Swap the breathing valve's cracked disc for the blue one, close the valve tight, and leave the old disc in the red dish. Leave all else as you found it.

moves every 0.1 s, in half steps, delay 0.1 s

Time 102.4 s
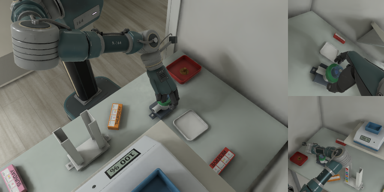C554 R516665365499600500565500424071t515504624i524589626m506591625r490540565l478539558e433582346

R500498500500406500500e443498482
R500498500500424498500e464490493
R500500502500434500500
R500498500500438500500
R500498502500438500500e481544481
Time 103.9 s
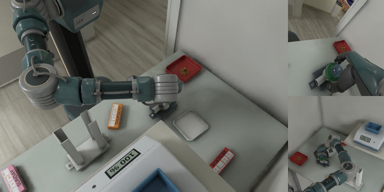C554 R515665365500600500524500597071t515504624i524589626m506591625r490540566l478539559e432613341

R500498502498484502500
hold
R500500502
Rt500505500i500498499m500496500
Rt500510500i500492499m500490500
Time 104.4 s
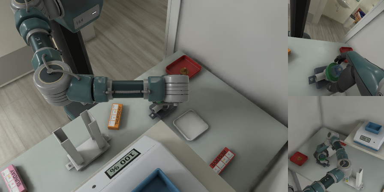C554 R515665365500600500503500600071t515504624i523589626m506590625r490540566l478539559e438613343

R500500502500508500500t500512500i500489500m500488501
R500500502500522500500t500511500i500488500m500488500
R500500502500542500500t500504500i500498500m500500499
R500500502498570500500t501518497i499494499m500495498r500500498l501500498
R500500500498592500500t503532493i499487498m499489496r500500497e422486470
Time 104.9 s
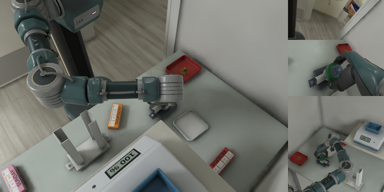C554 R515665365499600500524500597054t515512625i524581625m506581625r490540566l478539559e434614342

R500498502500600498500t503534492i498484498m499485497l501500497
R502498502500600498500t503536491i498479497m499481496r500500497
R504498502500590500500m500481496r500500497l500500498e453448491
R504498502500582500500t502536490l500500498
R504498500500576500500i498481497m500483496r500500497l500500498
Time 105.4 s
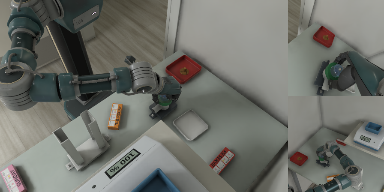C554 R515665366499600499588501548051t516514625i524580625m506579625r490540561l479539555e417606336

R502500500500574498500t501536490i498483497m500485496l500501498
R504500500500572498500t501534491r500501497l500501498e504488502
R504500500500576500500t501533492i498484497m500486496l500501498
R504500498500584500500t501532493i498485498m500487497l500501498
R504500498500592500500t501531493i498486498r499501499
